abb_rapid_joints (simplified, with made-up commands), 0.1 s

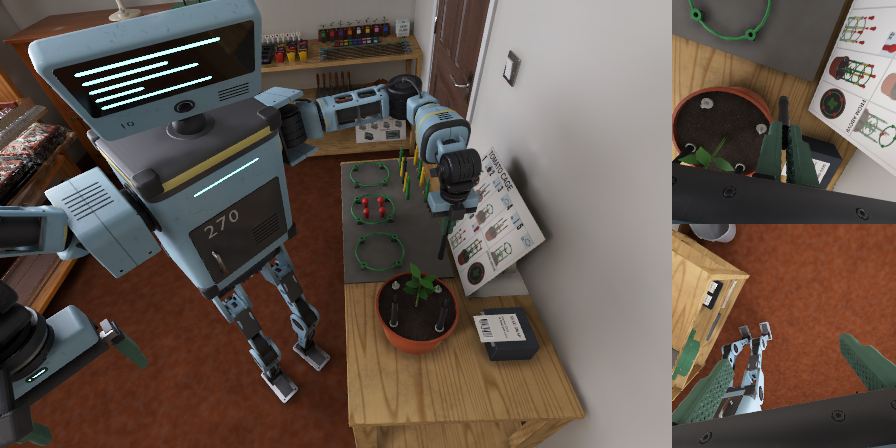R joints -8 136 29 94 134 -93 23, 383 -376 542, 0 0 -100, 0 -100 0, 110. L joints 106 60 -102 96 -86 86 -4, 458 374 275, -1 1 -100, 64 77 0, 7. Torso joints 519. Base. Camera 730 -242 973, -53 45 -72, 71 70 -9
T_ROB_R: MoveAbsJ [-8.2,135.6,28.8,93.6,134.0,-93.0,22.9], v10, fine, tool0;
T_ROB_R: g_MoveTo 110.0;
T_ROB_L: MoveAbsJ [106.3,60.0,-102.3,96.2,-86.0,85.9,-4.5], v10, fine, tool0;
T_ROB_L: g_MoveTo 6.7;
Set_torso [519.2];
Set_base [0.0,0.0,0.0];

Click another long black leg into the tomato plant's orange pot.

T_ROB_R: MoveAbsJ [-8.5,135.7,28.8,93.5,134.1,-92.9,22.8], v20, fine, tool0;
T_ROB_L: MoveAbsJ [105.7,52.6,-101.0,91.9,-84.9,86.4,-1.5], v300, fine, tool0;
T_ROB_L: g_MoveTo 0.0;
